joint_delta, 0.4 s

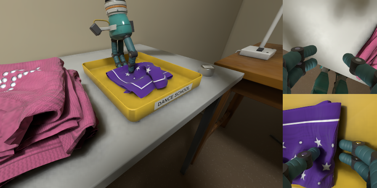R joints 97 63 -83 88 101 -84 44, 500 -242 24, -23 0 -97, 97 0 -23, 30, tips 0 -25 145, 12 22 146, -12 22 146. L joints 99 89 -54 133 -74 94 5, 375 244 206, 9 0 -100, 43 -90 4, 40, tips 0 29 146, 12 -28 147, -12 -28 147. Torso joints 423. Base. Head -37 34. Camera 172 -53 173, 66 -50 -57, -60 -80 0

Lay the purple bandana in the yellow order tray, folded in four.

R500496500492500499496502t500501500i500503501m500503501 L500500500499500500500501t500500500i500500500m500500500 B500500500
